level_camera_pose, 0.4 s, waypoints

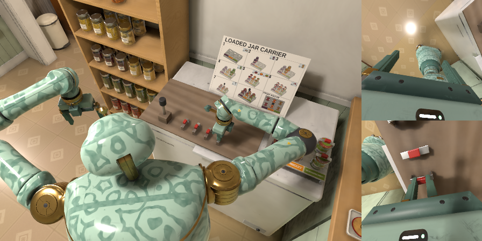R 145 916 588, 0 100 -1, 50 1 87, 21. L -398 720 552, 0 100 0, 99 0 10, 110. Base. Camera 968, -3 80 60, 100 4 0
R536729397500600499550501587021 L400680388500600500599500510110 B500500500

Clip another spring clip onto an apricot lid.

R555713391499600500582501557010 L401680388
